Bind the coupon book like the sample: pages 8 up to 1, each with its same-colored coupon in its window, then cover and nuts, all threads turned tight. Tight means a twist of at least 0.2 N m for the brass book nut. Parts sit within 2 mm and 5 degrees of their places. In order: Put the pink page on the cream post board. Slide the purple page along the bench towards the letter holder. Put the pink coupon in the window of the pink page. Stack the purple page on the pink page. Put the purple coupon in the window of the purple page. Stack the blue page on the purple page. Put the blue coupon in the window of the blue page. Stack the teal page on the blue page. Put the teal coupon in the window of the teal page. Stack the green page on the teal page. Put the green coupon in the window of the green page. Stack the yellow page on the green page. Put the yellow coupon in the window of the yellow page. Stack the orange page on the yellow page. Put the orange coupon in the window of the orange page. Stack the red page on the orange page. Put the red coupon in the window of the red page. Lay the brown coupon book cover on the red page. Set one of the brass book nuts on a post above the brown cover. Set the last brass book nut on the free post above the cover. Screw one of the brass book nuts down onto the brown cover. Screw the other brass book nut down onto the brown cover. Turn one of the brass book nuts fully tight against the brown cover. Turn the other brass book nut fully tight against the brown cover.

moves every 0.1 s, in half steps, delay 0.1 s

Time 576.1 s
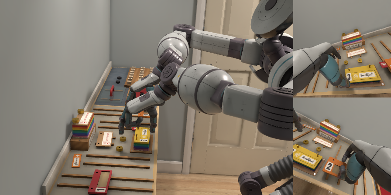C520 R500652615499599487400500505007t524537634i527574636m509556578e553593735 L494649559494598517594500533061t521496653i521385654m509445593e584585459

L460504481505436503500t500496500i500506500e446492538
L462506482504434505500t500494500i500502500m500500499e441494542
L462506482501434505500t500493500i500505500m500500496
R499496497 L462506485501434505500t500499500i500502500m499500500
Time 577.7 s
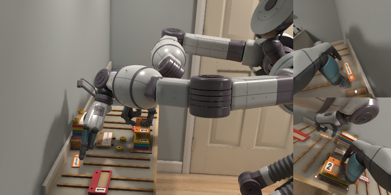C520 R498652576499599486400500508007t524537634i527574636m509556578e536593697 L449660538470595497492500600053t522492653i521392654m509445593e547589494

R500508496e499506495 L489502496
Re500502500
hold
hold
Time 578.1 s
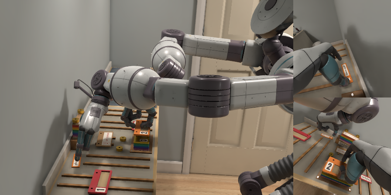C520 R498653575499599486400500508007t524537634i527574636m509556578e536594697 L447660538470595497493501600053t522492653i521392654m509445593e547589494

hold
hold
R497504501498500499500
R496508500
R497508501
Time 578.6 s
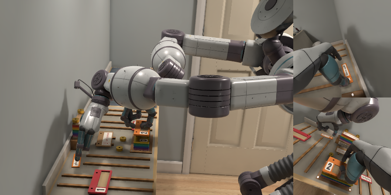C520 R497654575499599485400500508007t524537634i527574636m509556578e536594697 L447660538469595497493501600053t522492653i521392654m509445593e547589494

R500504500
R503504499
R504504500
R504504500
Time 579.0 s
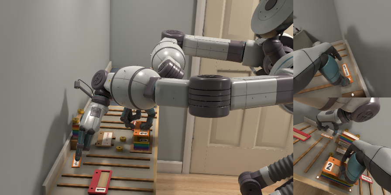C520 R497654575499599485400500508007t524537634i527574636m509556578e536595697 L447660538469595497493501600053t522492653i521392654m509445593e547589494

R504506500
R501506498
R498506499
R497504501
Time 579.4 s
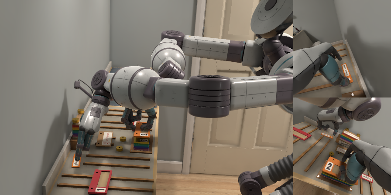C520 R498655575499599485400500508007t524537634i527574636m509556578e536596697 L447660538469595497493501600053t522492653i521392654m509445593e547589494

hold
hold
hold
R500516500 L489520498t500495500i500504500
R500530500t500506498i501494497 L480538498t500496500
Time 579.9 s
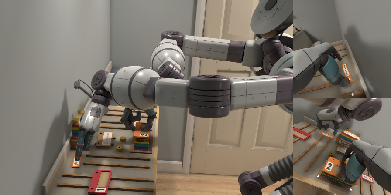C520 R498656575499599485400500508007t524537634i527574636m509556578e536597697 L447660538469595497493501600053t522492653i521392654m509445593e546589495

R500524500t500502499i500498499 L482542499t500494500i500505500m500500496
R500508500501500498500t500499500i500501500e499494497 L489532498t500498500i500502500m500500501
L497514501m500500501
R500496500t500499500i500502500
